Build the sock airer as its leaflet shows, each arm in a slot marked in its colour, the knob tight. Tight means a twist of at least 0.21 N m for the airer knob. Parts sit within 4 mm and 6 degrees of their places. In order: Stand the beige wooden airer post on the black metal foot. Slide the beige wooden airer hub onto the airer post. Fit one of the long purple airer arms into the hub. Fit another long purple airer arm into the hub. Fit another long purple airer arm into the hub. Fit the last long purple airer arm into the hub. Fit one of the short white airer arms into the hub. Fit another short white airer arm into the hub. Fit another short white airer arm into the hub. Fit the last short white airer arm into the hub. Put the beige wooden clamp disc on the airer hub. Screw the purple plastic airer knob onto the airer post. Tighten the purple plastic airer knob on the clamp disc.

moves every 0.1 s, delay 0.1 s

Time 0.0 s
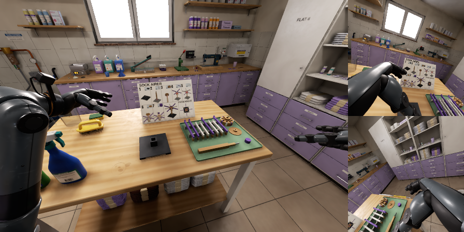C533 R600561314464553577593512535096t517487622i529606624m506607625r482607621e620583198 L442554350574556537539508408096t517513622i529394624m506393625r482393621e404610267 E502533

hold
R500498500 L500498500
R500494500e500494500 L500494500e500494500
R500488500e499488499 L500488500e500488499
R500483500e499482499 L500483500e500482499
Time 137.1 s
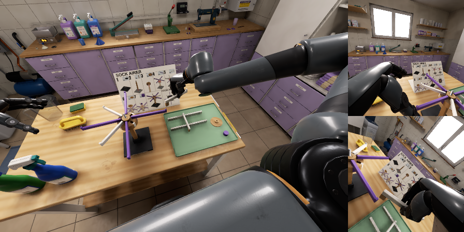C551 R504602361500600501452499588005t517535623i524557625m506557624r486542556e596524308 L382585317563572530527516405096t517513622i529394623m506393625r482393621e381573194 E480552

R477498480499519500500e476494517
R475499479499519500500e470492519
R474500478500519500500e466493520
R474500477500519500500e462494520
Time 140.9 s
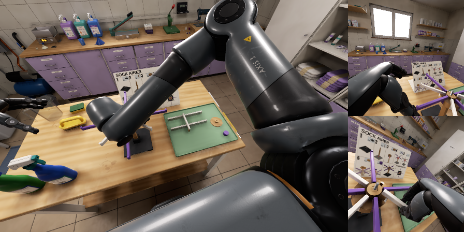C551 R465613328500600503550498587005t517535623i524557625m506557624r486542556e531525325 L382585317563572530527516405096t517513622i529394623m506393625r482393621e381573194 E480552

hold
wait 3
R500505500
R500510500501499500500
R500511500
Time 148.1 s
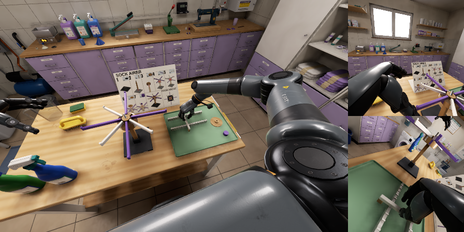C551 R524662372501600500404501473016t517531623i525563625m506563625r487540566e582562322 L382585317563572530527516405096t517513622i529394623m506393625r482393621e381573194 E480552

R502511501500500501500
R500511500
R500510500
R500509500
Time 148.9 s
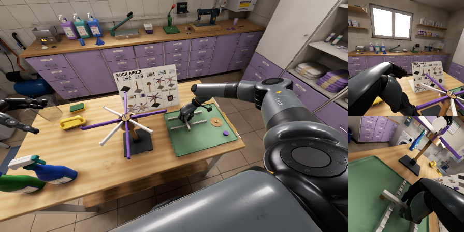C551 R524668373500600500404500473016t517531623i525563625m506563625r487540566e580567322 L382585317563572530527516405096t517513622i529394623m506393625r482393621e381573194 E480552

Rt500504500i499494500m500495500
R500500500
Rt500504500i499493499m500495499
Rt500504500i499493499m500494499
Rt500502499i500497499m500498499
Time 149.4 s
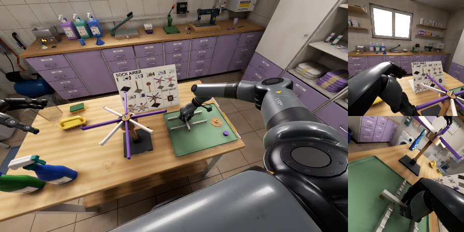C551 R524668373500600500404500473007t517534624i524557625m506558625r487540566e580567322 L382585317563572530527516405096t517513622i529394623m506393625r482393621e381573194 E480552

Rt501508497i500495498m500497498r500500499
Rt501514495i499493497m500495497r500500497
Rt501516495i499492497m500494497
Rt501514495i499491497r500500497
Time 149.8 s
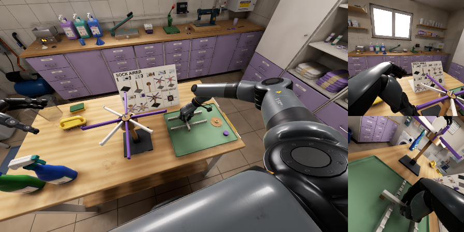C551 R524668373500600500404500473005t517536623i524557625m506558624r487540564e580567322 L382585317563572530527516405096t517513622i529394623m506393625r482393621e381573194 E480552

Rr500500497
hold
Rt502513496r500500497
hold
Rr500501497
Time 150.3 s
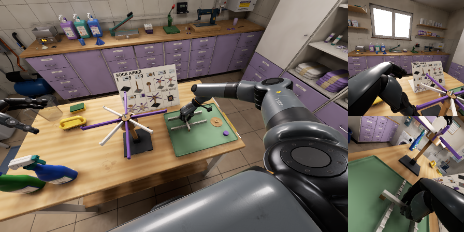C551 R524668373500600500404500473005t517536623i524557625m506558624r487540560e580567322 L382585317563572530527516405096t517513622i529394623m506393625r482393621e381573194 E480552

R501495500
R500485500
R499472500r500501499e509478500
R497460499500501500500e512469499
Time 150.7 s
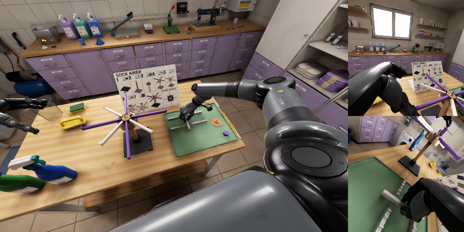C551 R524664373500600500404500473005t517536623i524557625m506557624r487541558e582562322 L382585317563572530527516405096t517513622i529394623m506393625r482393621e381573194 E480552

R493452498500504500500
R487450497500508500500r500501499
R483450497500511500500
R481449497499512500500e509469494
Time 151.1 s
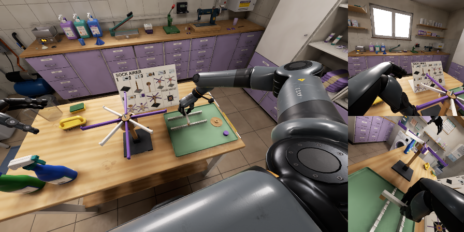C551 R520644372500600500402500481005t517536623i524557625m506557624r487542557e589548319 L382585317563572530527516405096t517513622i529394623m506393625r482393621e381573194 E480552

R481449497499511500500e507467492
R481450496500511500500
R479451495500512500500
R475453495499513501500
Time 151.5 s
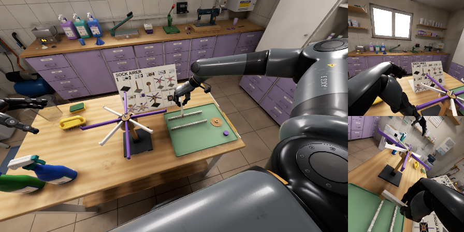C551 R510620370500600500400500501005t517536623i524557625m506557624r486543557e591535316 L382585317563572530527516405096t517513622i529394623m506393625r482393621e381573194 E480552

R469457494500513501500
R463463493500513500500e489477501
R457472492500514500500e482478505
R451480491500514500500e475481509
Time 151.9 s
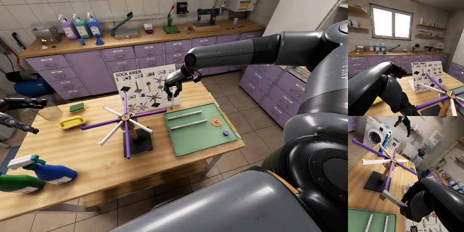C551 R497605368500600501402500518005t517536623i524557625m506557624r486543557e587526316 L382585317563572530527516405096t517513622i529394623m506393625r482393621e381573194 E480552

R448488489499513500500e470484511
R447494489500513501500e464487513
R448499489500512501500e462492513
R449501490500512501500e461496512
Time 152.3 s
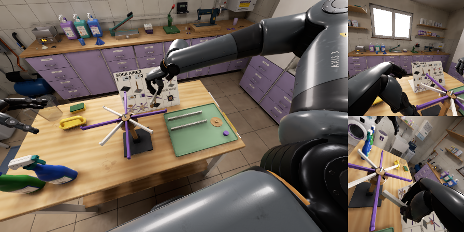C551 R475601364500600500407500537005t517536623i524557625m506557624r486543557e572521321 L382585317563572530527516405096t517513622i529394623m506393625r482393621e381573194 E480552

R456504491500511501500e464501510
R466507493500508501500
R479512496500505500500
R491516499
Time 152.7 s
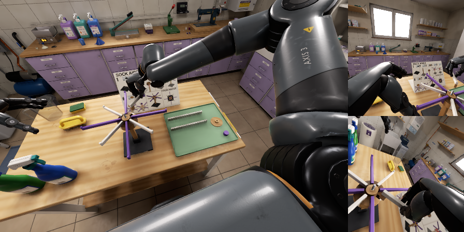C551 R458603361500600500413500549005t517536623i524557625m506557624r486543557e560522325 L382585317563572530527516405096t517513622i529394623m506393625r482393621e382573194 E480552

R498513500500501501500
R501507500
hold
hold
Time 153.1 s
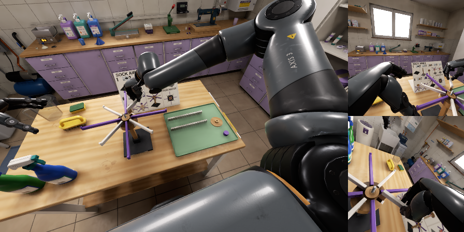C551 R457607360500600500413499550005t517536623i524557625m506557624r486543557e559525326 L382585317563572530527516405096t517513622i529394623m506393625r482393621e381573194 E480552

hold
hold
hold
hold
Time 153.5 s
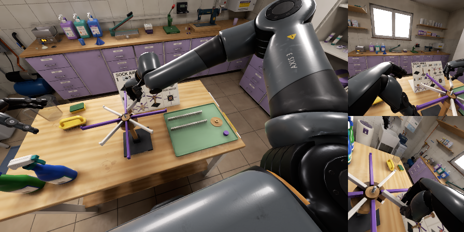C551 R457607360499600500413499550005t517536623i524557625m506557624r486543557e559525326 L382585317563572530527516405096t517513622i529394623m506393625r482393621e381573194 E480552

R500504500499500500500
R499508500498500500500
R499509499
R499508500499499501500
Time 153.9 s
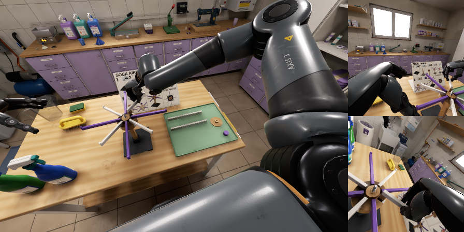C551 R456610360499600498413500550005t517536623i524557625m506557624r486543557e558526327 L382585317563572530527516405096t517513622i529394623m506393625r482393621e381573194 E480552

hold
R501501500
hold
Rm500495498
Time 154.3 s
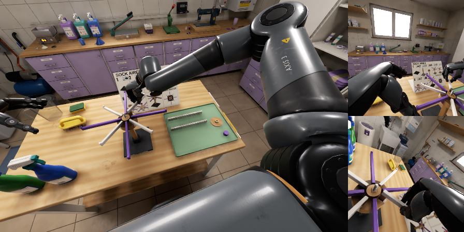C551 R456611360499600498413500549005t517536623i524557625m506557624r486543557e558527327 L382585317563572530527516405096t517513622i529394623m506393625r482393621e381573194 E480552

R500500500
hold
hold
R500502500500501499500
R500504499
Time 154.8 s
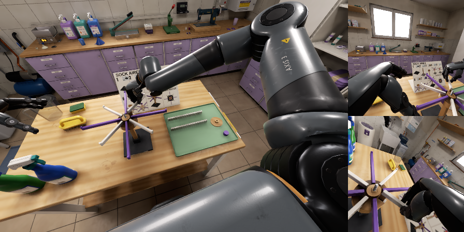C551 R456611360499600498413500549005t517536623i524557625m506558624r486543557e558527327 L382585317563572530527516405096t517513622i529394623m506393625r482393621e381573194 E480552

R500505499
R500505500
R500503500
hold
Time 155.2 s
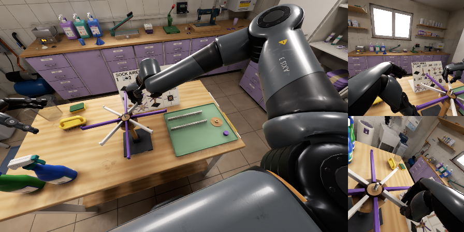C551 R456613360500600498413501550005t517536623i524557625m506558624r486543557e558528327 L382585317563572530527516405096t517513622i529394623m506393625r482393621e381573194 E480552

hold
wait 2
R500504500
R500509500
R501511499
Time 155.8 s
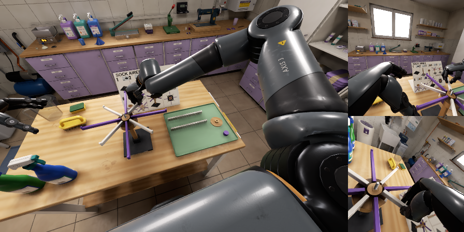C551 R456614360500600498413501550005t517536623i524557625m506558624r486543557e557530328 L382585317563572530527516405096t517513622i529394623m506393625r482393621e381573194 E480552

R501509499
R500505500
Re499499500
hold
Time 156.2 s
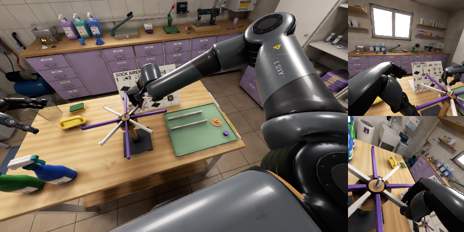C551 R456618360499600498413501550005t517536623i524557625m506558624r486543557e557531328 L382585317563572530527516405096t517513622i529394623m506393625r482393621e381573194 E480552

hold
Rt502510497i499493498m500496499
Rt501504499i500498499m500499500
Rt500499500i500501500m500501500
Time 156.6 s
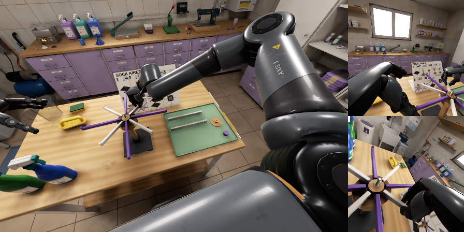C551 R456618360499600498413501550006t517535623i524557625m506558625r486543557e557531328 L382585317563572530527516405096t517513622i529394623m506393625r482393621e381573194 E480552

Rt500499500i500501500
Rt500498500i500502500m500502500
Rt500498500i500502500m500503500
Rt500494500i501507500m500506500r500499502
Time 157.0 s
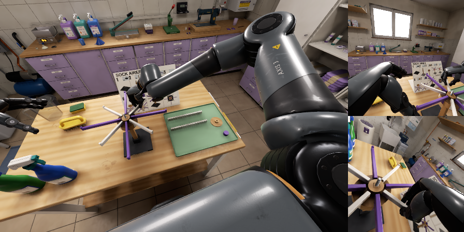C551 R456618360499600498413501550010t517533623i525559625m506560625r486543557e557531328 L382585317563572530527516405096t517513622i529394623m506393625r482393621e381573194 E480552

Rt500489500i501512500m500511500r500499505
Rt500488500i501513499m500512500r500499505
Rr500499505
Rr500499505
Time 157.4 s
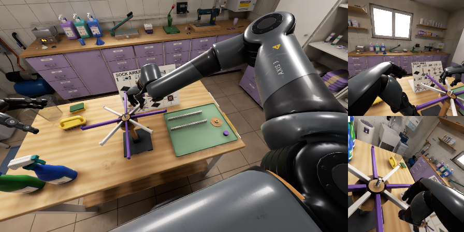C551 R456618360499600498413501550032t517523623i526571625m506571625r487541561e557531328 L382585317563572530527516405096t517513622i529394623m506393625r482393621e381573194 E480552

Rr500499505
hold
hold
R500498500
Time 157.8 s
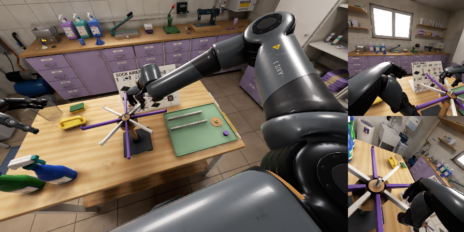C551 R456618360499600498413501550038t517520623i526574624m506574625r487540566e557531328 L382585317563572530527516405096t517513622i529394623m506393625r482393621e381573194 E480552

R501490500
R504481500
R519482503500497500500
R537489506500494500500e528484490
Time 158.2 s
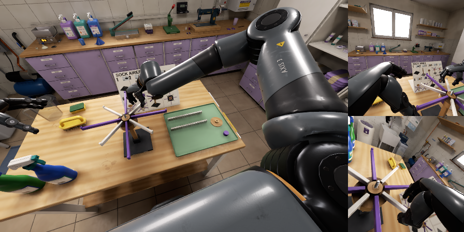C551 R458613360499600498413500549038t517520623i526574624m506574625r487540567e561527327 L382585317563572530527516405096t517513622i529394623m506393625r482393621e381573194 E480552

R549497508500492500500e535487488
R554504508500492500500e536492487
R555511508500492500500
R553516508500491499500
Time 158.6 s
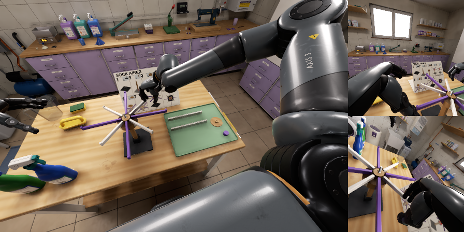C551 R478612363499600498408500540038t517520623i526574624m506574625r487540567e576524321 L382585317563572530527516405096t517513622i529394623m506393625r482393621e381573194 E480552

R550520507500491499500
R549523506500491499500
R550525506500491499500
R550525507500492500500
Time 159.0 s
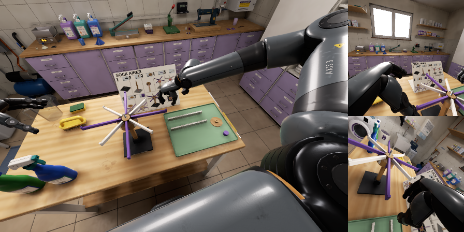C551 R500621366500600498404500527038t517520623i526574624m506574625r487540567e589531316 L382585317563572530527516405096t517513622i529394623m506393625r482393621e381573194 E480552

R550524507500492500500e520516490
R550524507501491499500e516514491
R549524506501491499500e514515492
R549525506500491499500e512516493
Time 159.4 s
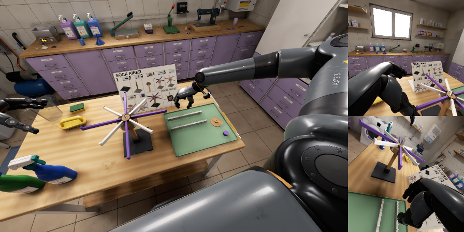C551 R524633369500600499401500514038t517520623i526574624m506574625r487540567e597537312 L382585317563572530527516405096t517513622i529394623m506393625r482393621e381573194 E480552

R549525506500491500500e509516495
R550525506500491500500e506515497
R550525507500492499500
R549524507500492499500
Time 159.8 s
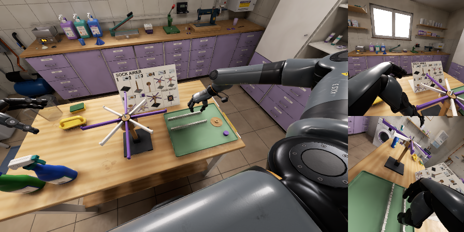C551 R546644371500600499400500502038t517520623i526574624m506574625r487540567e600544310 L382585317563572530527516405096t517513622i529394623m506393625r482393621e381573194 E480552

R549525506500491500500
R549524506501491500500
R548524506501492499500
R546524505500493499500
